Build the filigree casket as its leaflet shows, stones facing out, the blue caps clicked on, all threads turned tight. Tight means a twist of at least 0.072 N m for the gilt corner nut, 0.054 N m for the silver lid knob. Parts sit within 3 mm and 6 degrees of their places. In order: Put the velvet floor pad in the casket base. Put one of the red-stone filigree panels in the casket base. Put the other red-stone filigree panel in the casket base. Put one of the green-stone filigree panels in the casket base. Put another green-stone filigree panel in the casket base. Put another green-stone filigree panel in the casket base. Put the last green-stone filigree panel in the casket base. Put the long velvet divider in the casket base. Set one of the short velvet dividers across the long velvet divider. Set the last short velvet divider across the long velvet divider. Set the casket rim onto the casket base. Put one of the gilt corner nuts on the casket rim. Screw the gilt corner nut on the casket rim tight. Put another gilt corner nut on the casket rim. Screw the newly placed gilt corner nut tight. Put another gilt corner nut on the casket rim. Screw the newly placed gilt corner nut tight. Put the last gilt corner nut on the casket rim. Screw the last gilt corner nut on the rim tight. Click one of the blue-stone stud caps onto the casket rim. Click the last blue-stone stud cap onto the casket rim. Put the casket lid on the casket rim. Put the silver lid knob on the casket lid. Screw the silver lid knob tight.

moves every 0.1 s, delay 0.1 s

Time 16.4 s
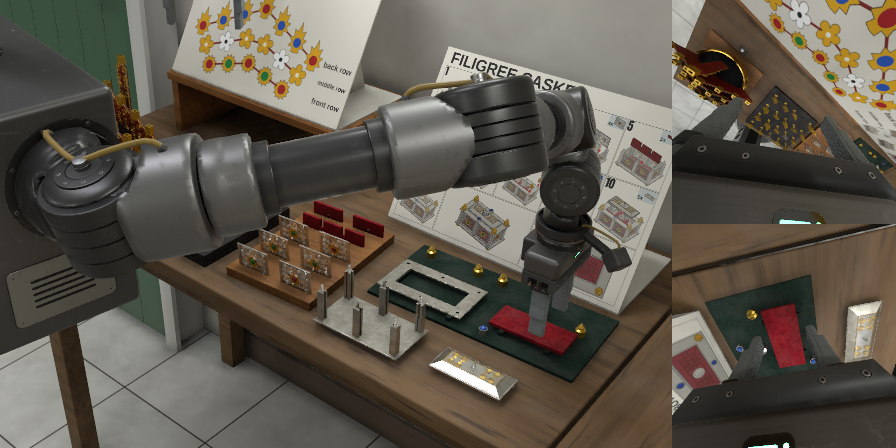C532 R571687489501600501439501421060e536594443 L442629618500600500598500480110e381545599

R501508501499500500500
R501511501e502514503
R500512500
R500512499500500501500
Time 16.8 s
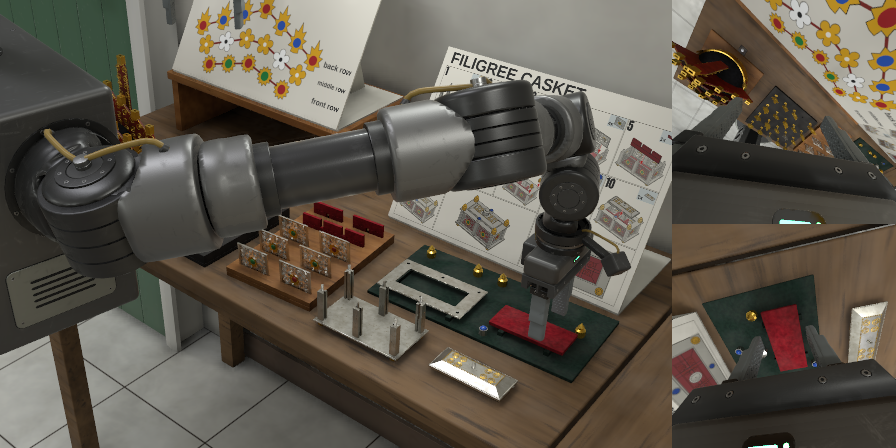C532 R571691489500600500439500421060e536599444 L442629618500600500598500480110e381545599

R500509500
R499506500
R500502500
hold
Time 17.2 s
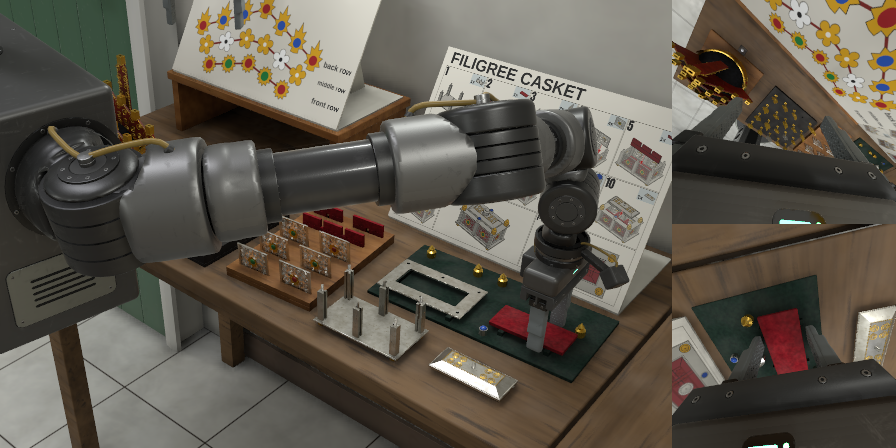C532 R571694489500600500439500421060e536601444 L442629618500600500598500480110e381545599

R500499500500500500460
R500499500500500500460
R500500500500500500460
R500500500500500500460
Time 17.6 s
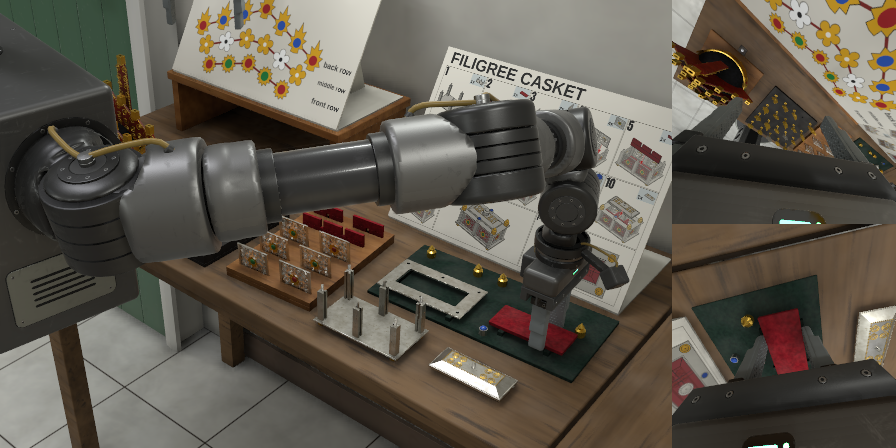C532 R571694489499600500439500421049e536601444 L442629618500600500598500480110e381545599

R500500500500500500490
R500500500500500500490
R500500500500500500490
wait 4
R500495500
R499489500
R495479500
R490471500
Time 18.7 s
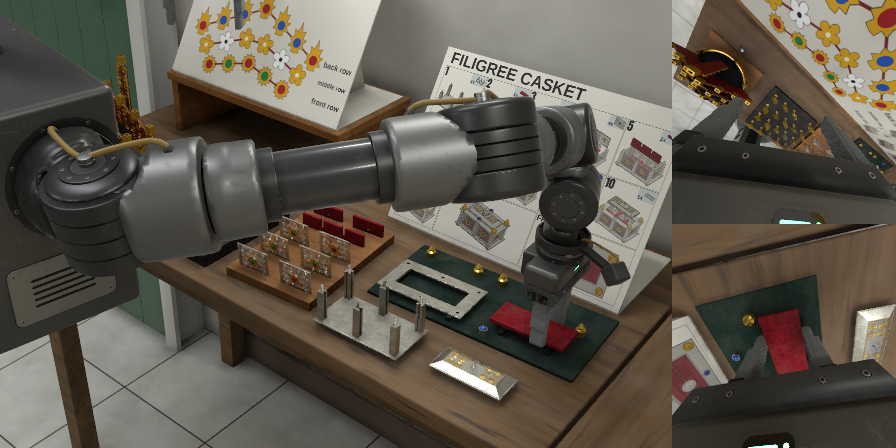C532 R571689489500600500439500421049e536598443 L443629618500600500598500480110e381545599

R485468501
R478470501
R470479502
R464488503
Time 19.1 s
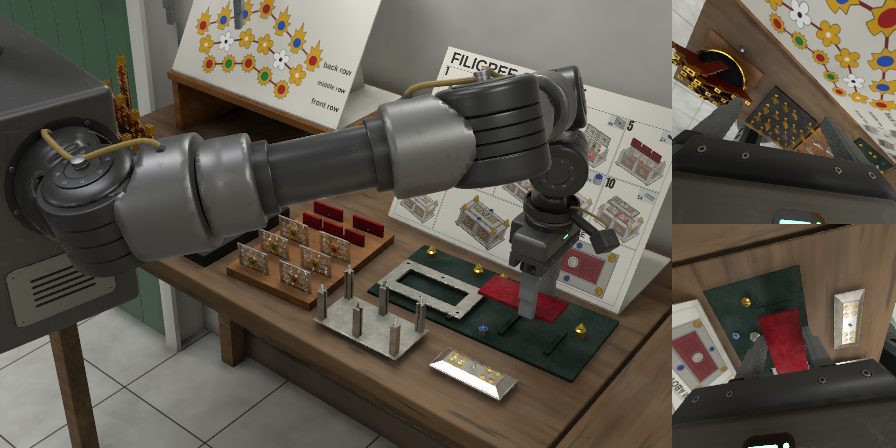C532 R562677490500600500439500421049e535590438 L442629618500600500598500480110e381545599

R457495503e498491489
R451499504e497487493
R446500504e497489497
R445500504500501501500e498493500
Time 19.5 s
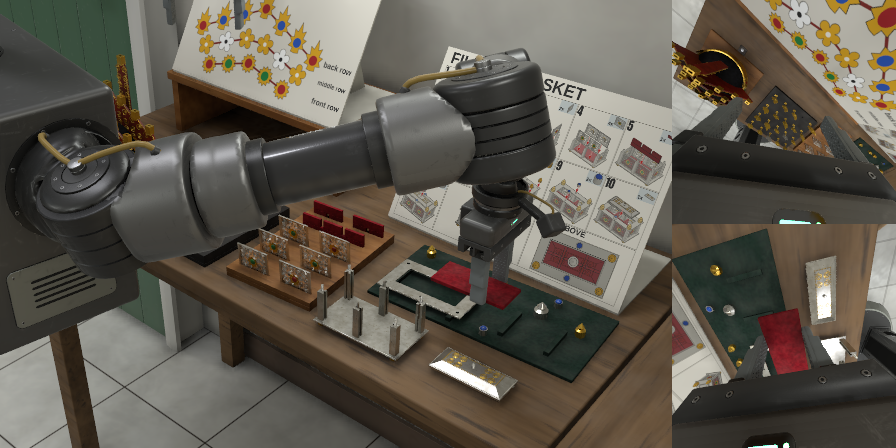C532 R541676491500600500439500421049e534586434 L442629618500600500598500480110e381545599

R450500503
R456500503
R463501503
R470501502
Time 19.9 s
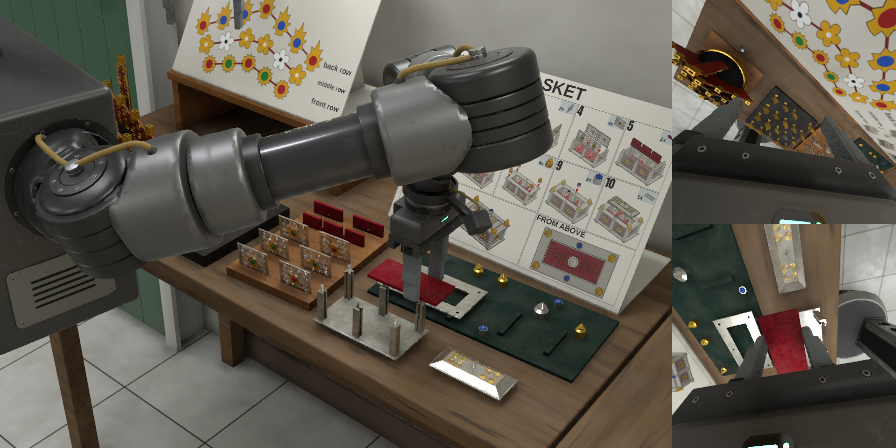C532 R522676492500600500438500421049e534585437 L442629618500600500598500480110e381545599

R477503502
R484505501
R491506501
R496504501
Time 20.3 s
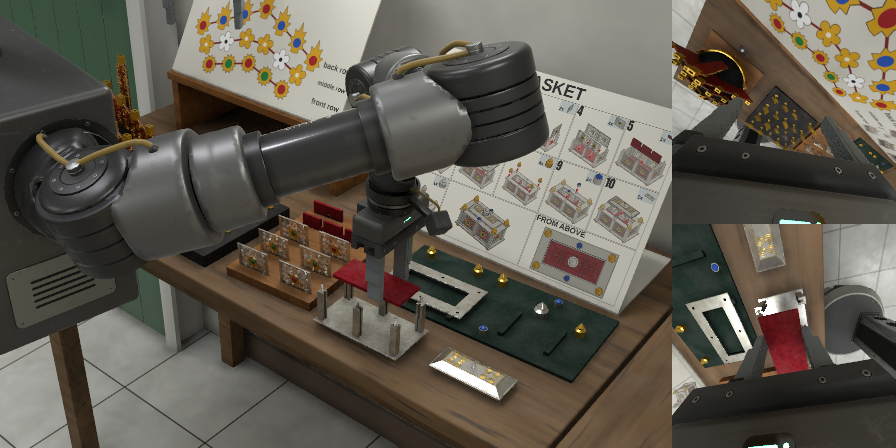C532 R515678493500600500438500421049e534586440 L442629618500600500598500480110e381545599

R499502500
hold
hold
R500500500
hold
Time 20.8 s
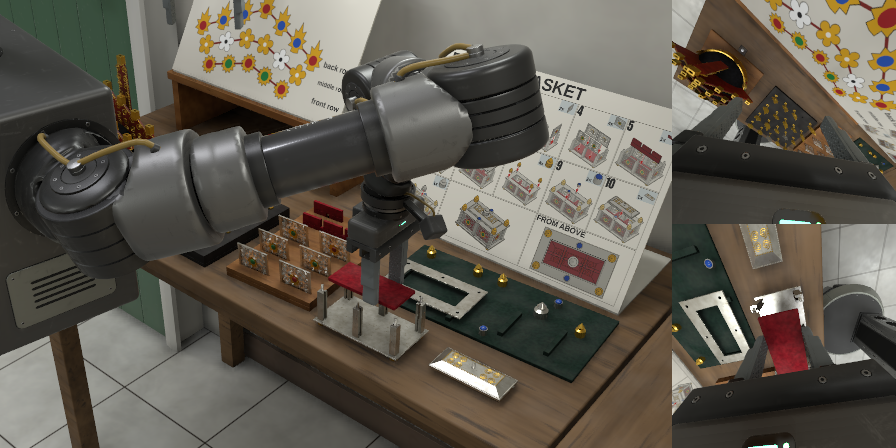C532 R515678493499600500438500421049e534586440 L442629618500600500598500480110e381545599

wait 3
R500501500
R499503500
R499505501500499500500
R499506500
R500506500
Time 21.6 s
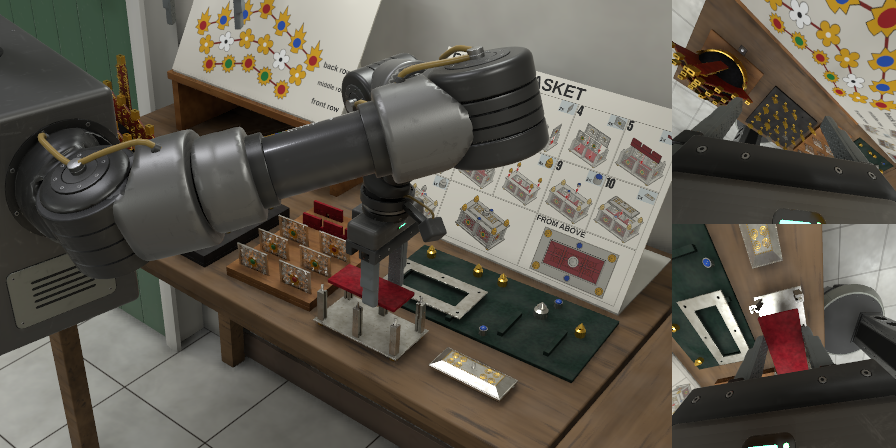C532 R515680493499600500439500421049e534587441 L442629618500600500598500480110e381545599

R500506500
R500505500
R500505500
R500505500
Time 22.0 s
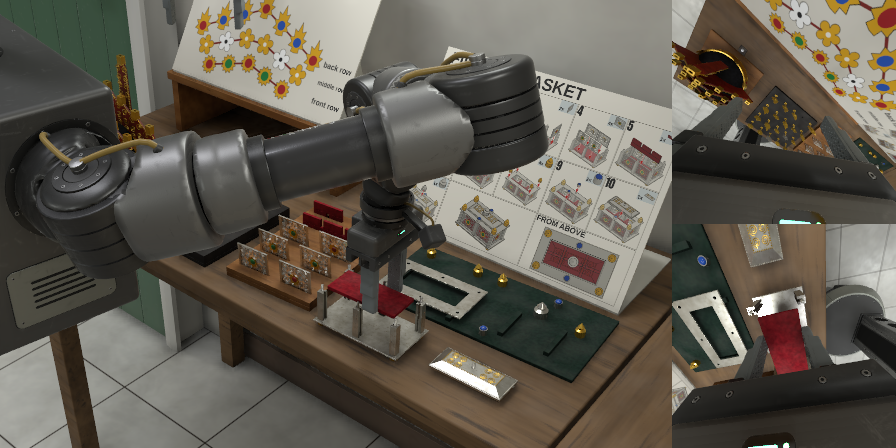C532 R515682493499600500439500421049e535589441 L442629618500600500598500480110e381545599

R500506500
R500506500
R500505500
R500505500
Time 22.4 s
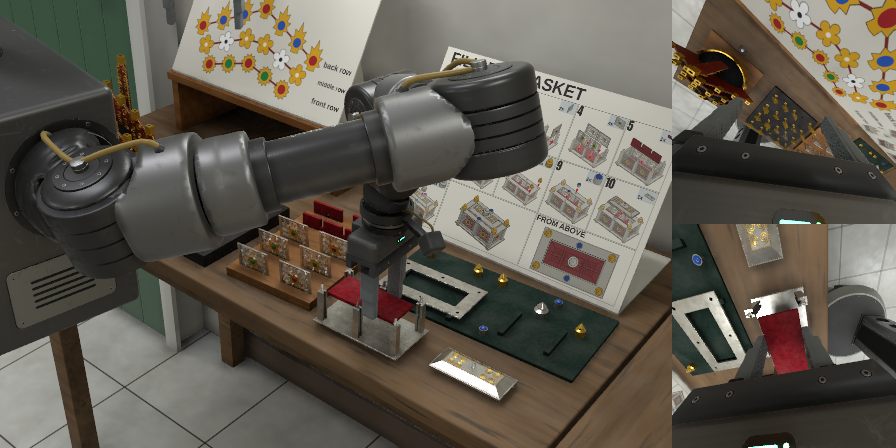C532 R515685493499600500439500421049e535591442 L442629618500600500598500480110e381545599

R500505500
R500506500
R500506500e500501502
R500505500
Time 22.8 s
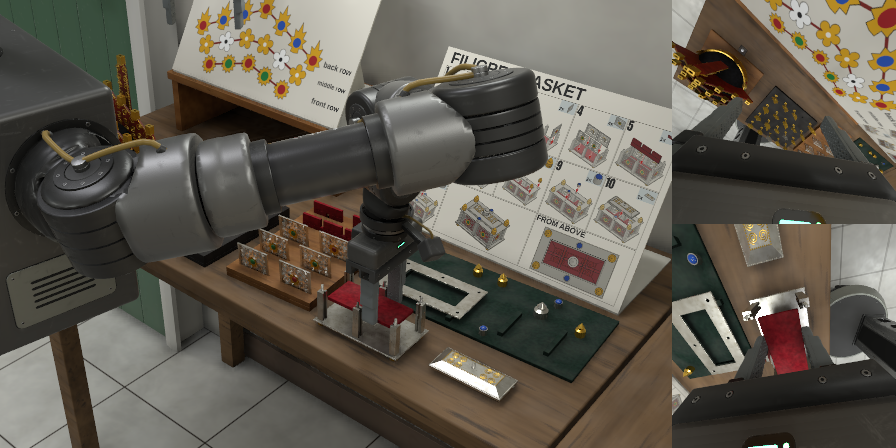C532 R515688493499600500439500421049e535592442 L442629618500600500598500480110e381545599

R500505500
R499506500
R500505500
R500505500
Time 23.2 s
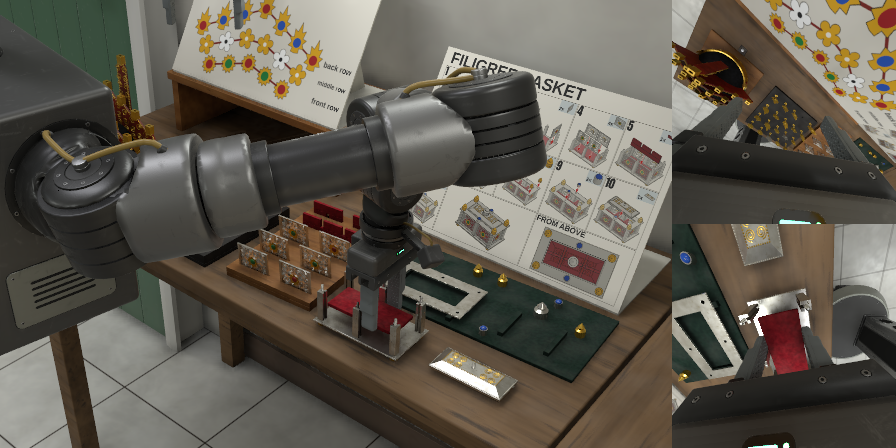C532 R515690493499600500439500421049e535594443 L442629618500600500598500480110e381545599

R500505500
R499506500
R500506500
R500505500
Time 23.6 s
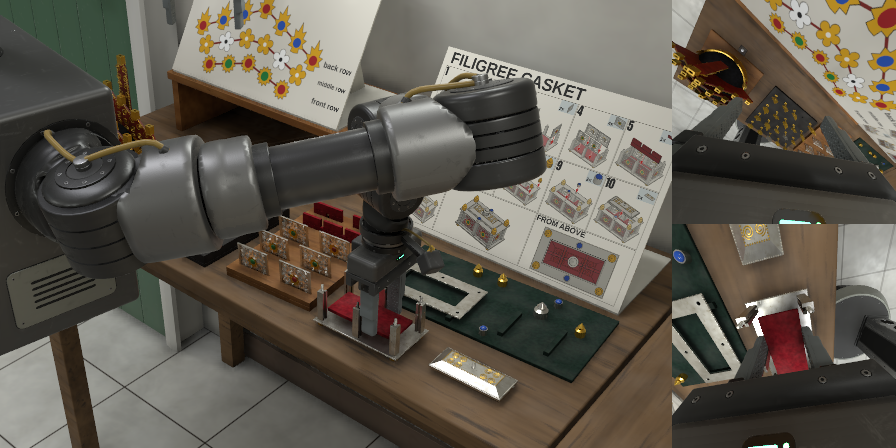C532 R515692493499600500439500421049e536596443 L442629618500600500598500480110e381545599

R500505500
R500505500
R500505500
hold
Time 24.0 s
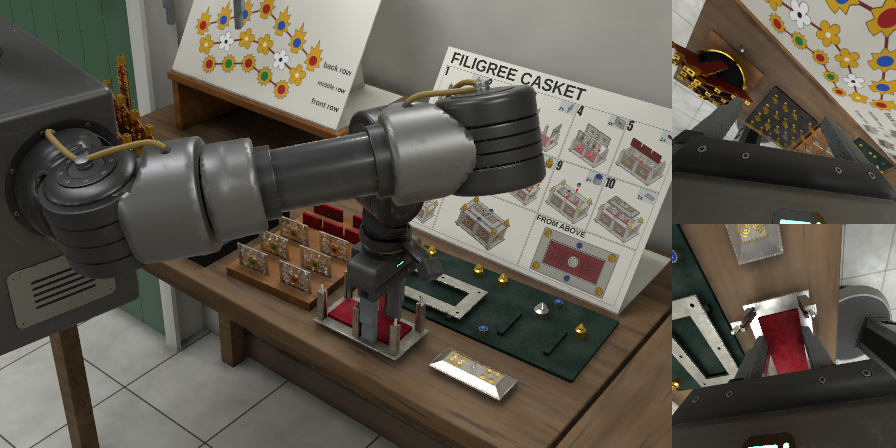C532 R515694493499600500439500421049e536597444 L442628618500600500598500480110e381545599

R500500500
hold
hold
hold
hold
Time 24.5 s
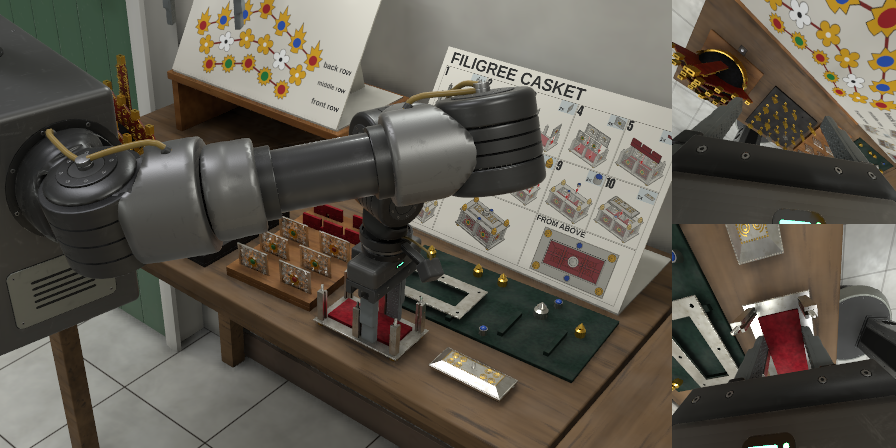C532 R515694493499600500439500421049e536597444 L442629618500600500598500480110e381545599

hold
R500500500500500500510
hold
hold
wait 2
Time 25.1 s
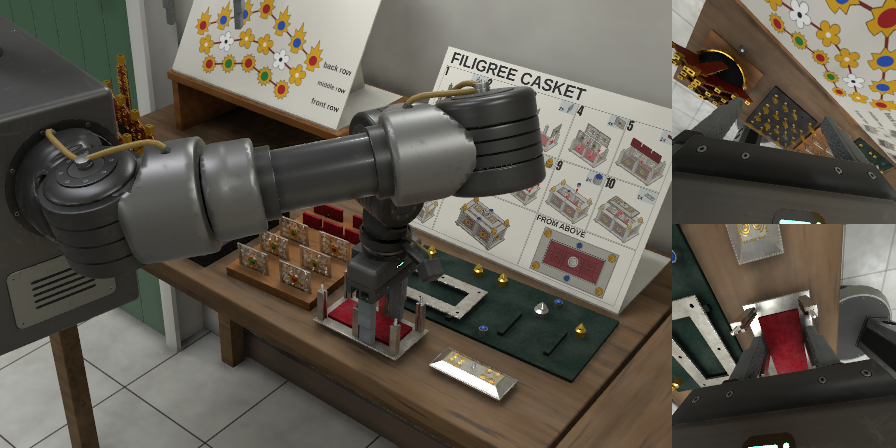C532 R515695493499600500439500421059e536597444 L442629618500600500598500480110e381545599

hold
R499494500
R499487500500500500465
R500475500
R499467500
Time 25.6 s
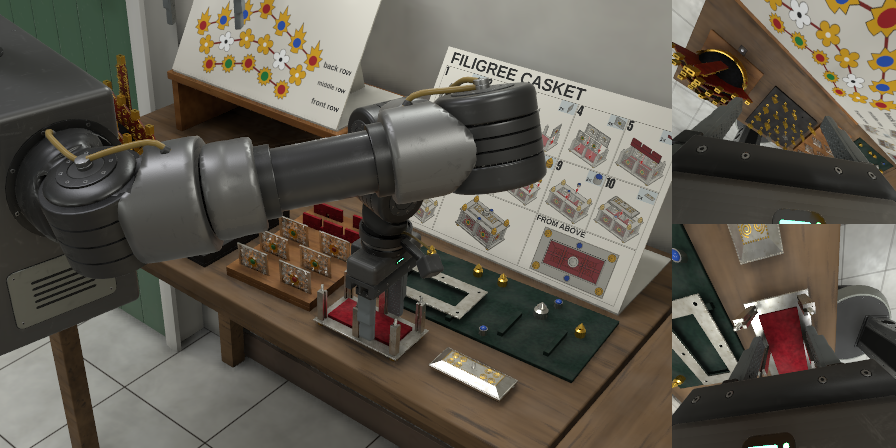C532 R515691493499600500439500421051e535593442 L443629618500600500598500480110e381545599

R496467501
R493472504500500500500
R487483510
R481492515500499500500
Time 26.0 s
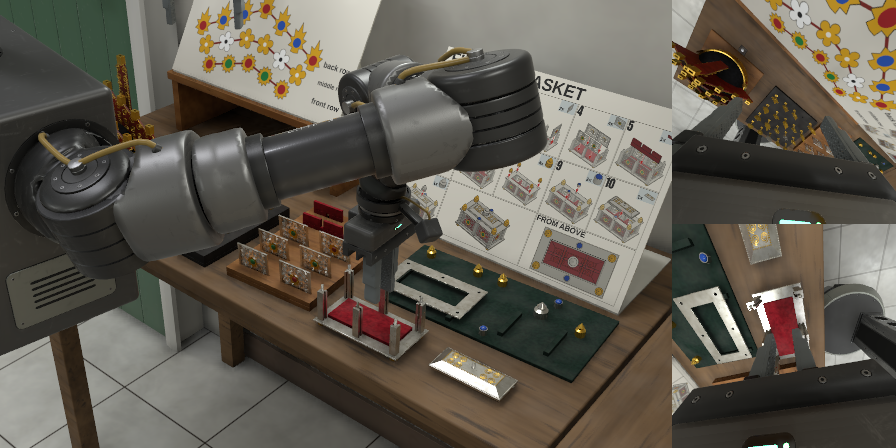C532 R513678495500600501439500421024e533586443 L442628618500600500598500480110e381545599

R474498520e493493531
R468500524500499500500e490494539
R464500527500499500500e488496543
R463500528500499500500
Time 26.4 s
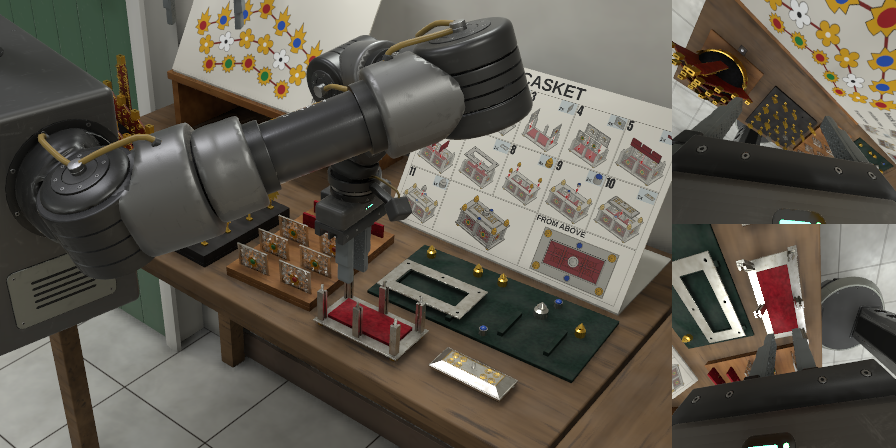C532 R499677505500600500440500420024e530583459 L442629618500600500598500480110e381545599

R466500525500499500500
R471501521500499500500
R479505516
R485509511
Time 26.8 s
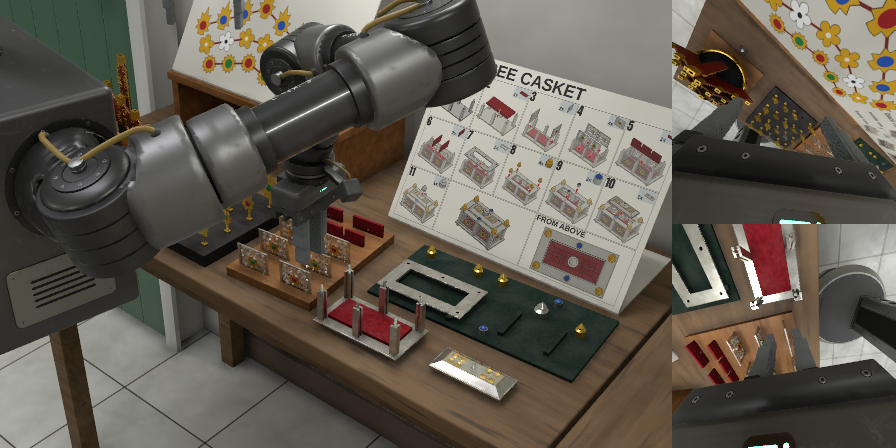C532 R487677514500600500441500419024e524584474 L442629618500600500598500480110e381545599

R492511506
R497509503
R499505501
hold
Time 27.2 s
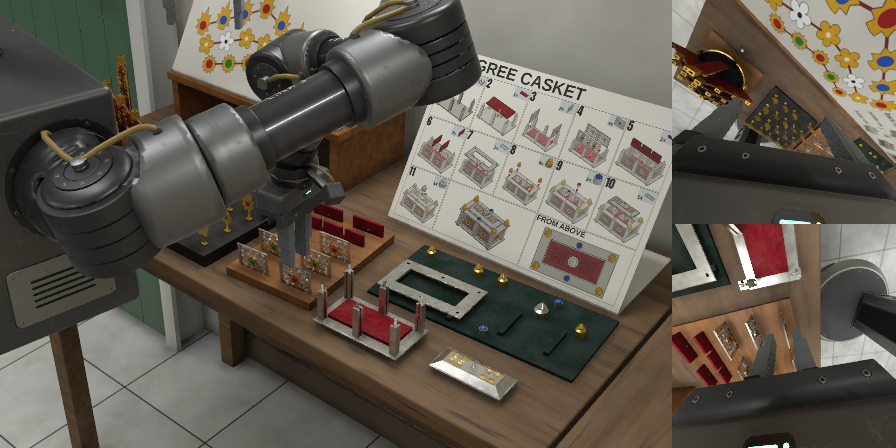C532 R484681516500600500441500419024e523587477 L443629618500600500598500480110e381545599

hold
hold
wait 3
R500503500500499500500
R501506500
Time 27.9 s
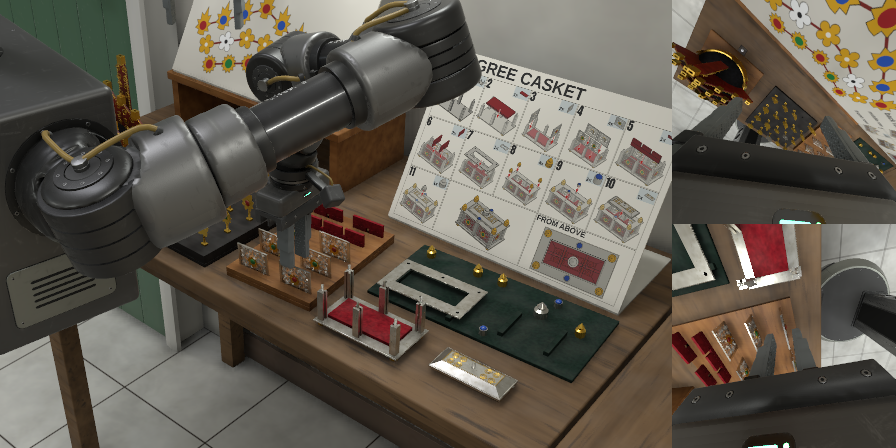C532 R484681516500600500441500419024e523587477 L442629618500600500598500480110e381545599

R501509500
R501509500
R500508500
R499507500
